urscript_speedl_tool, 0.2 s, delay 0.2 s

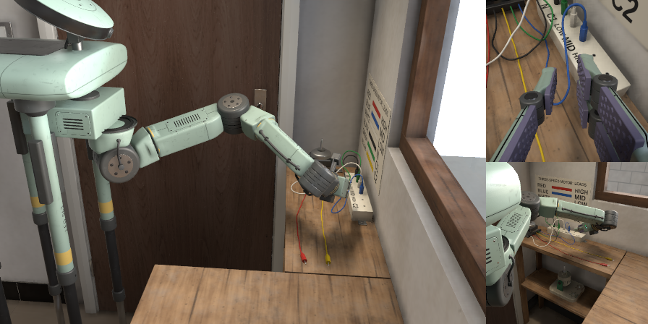R 290 662 1244, 42 51 75, 87 0 -49, 20. Base. Camera 769, 0 42 91, 100 -1 0

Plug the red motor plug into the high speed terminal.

speedl(in_tool([-0.065, -0.024, -0.103, 0.27, -0.58, -0.26]), a=5)
rq_move(213)
set_base([0.000, 0.000, 0.00])
